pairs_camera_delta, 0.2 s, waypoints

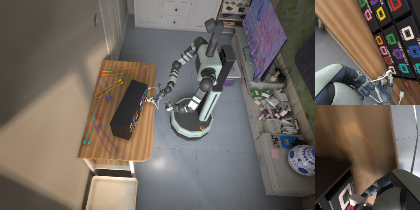R -75 -43 1959, -91 29 -31, -8 59 80, 3, tips 13 28 104, 13 49 105, 6 38 55, -8 36 48. L 74 -22 1745, -34 -68 65, 45 -72 -52, 24, tips 12 -21 104, 18 -58 106, 3 -57 105, -10 -58 102. Base. Camera 1658, 5 -55 -83

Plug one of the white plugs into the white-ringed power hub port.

R: position x=-3 y=-2 z=+0 rotation rx=+0.0 ry=-0.1 rz=-0.1 grip=-3 thumb thumb_x=+0 thumb_y=+5 thumb_z=-1 index index_x=+0 index_y=-4 index_z=-1 middle middle_x=+0 middle_y=+0 middle_z=+0 ring ring_x=+0 ring_y=-1 ring_z=+1 | L: position x=+0 y=+0 z=+0 grip=-1 thumb thumb_x=+0 thumb_y=+0 thumb_z=+0 index index_x=+0 index_y=+0 index_z=+0 middle middle_x=+0 middle_y=+0 middle_z=+0 ring ring_x=+0 ring_y=+0 ring_z=+0
